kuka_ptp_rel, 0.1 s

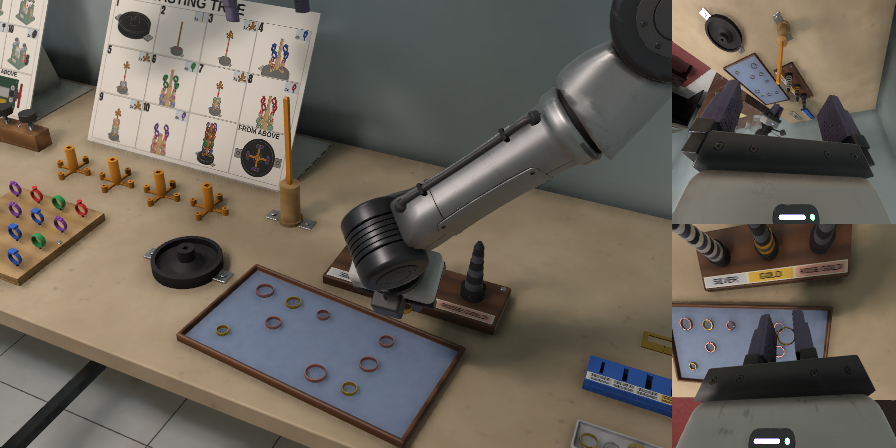R joints -18 48 -87 95 -60 -64 -53, 1 -282 95, 58 -2 -81, -3 -100 0, 23. L joints 23 20 -62 118 46 -102 117, 279 13 319, -20 -18 -96, 67 -74 0, 94. Torso joints 728. Base. Camera -669 -430 670, 77 27 -57, 34 -94 0

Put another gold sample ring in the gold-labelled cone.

R: PTP_REL {A1 1.31, A2 1.25, A3 0.89, A4 3.09, A5 2.54, A6 0.34, A7 -2.84}
R: GRIP(20.3)
